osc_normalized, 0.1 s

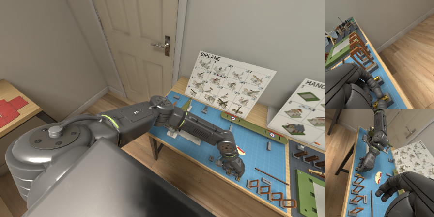R 301 -450 1045, 0 0 -100, 50 87 0, 50, tips 13 8 104, 20 70 105, 5 70 105, -8 34 55, -18 33 50. L 364 -177 810, -15 0 -99, -1 100 0, 0, tips 15 -30 90, 16 -46 92, 5 -37 59, -8 -33 53, -18 -33 48. Base. Head 32 53. Camera 116 36 1436, 52 32 -79, 52 -85 0

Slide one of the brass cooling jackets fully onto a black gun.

[0.000, 0.000, 0.000, 0.000, 0.000, 0.000, -0.25, 0.000, 0.000, 0.000, 0.000, 0.000, 0.000, 0.000, 0.000, 0.000, 0.000, 0.000, 0.000, 0.000, 0.000, 0.000, 0.003, -0.001, 0.008, 0.000, 0.000, 0.000, 0.99, 0.000, 0.000, 0.000, 0.000, 0.000, 0.000, 0.000, 0.000, -0.010, 0.000, 0.000, 0.000, 0.000, 0.000, 0.000, 0.000, 0.000, 0.000, 0.000, 0.000]
